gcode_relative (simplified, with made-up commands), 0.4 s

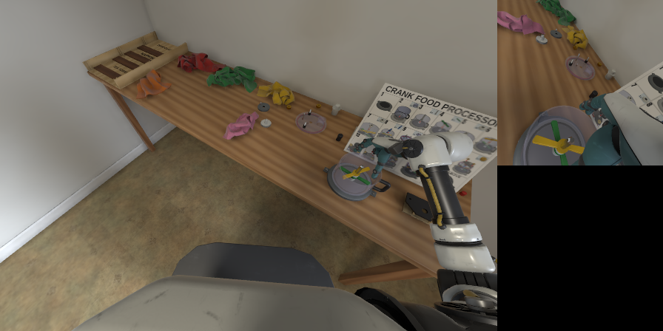R 477 -385 143, -5 15 -99, 98 20 -2, 96, tips 15 -12 123, 23 106 124, 7 106 125, -10 40 66, -21 39 60. Base. Head 4 56. Camera 62 0 687, 56 4 -83, 7 -100 0

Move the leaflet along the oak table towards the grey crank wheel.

G91 G1 X0.4 Y-0.1 Z2.4 A0.0 B0.0 C0.0 S64.8
M100 (thumb) 0.4 20.8 1.2
M100 (index) -0.2 -20.8 1.5
M100 (middle) -0.1 -21.7 0.1
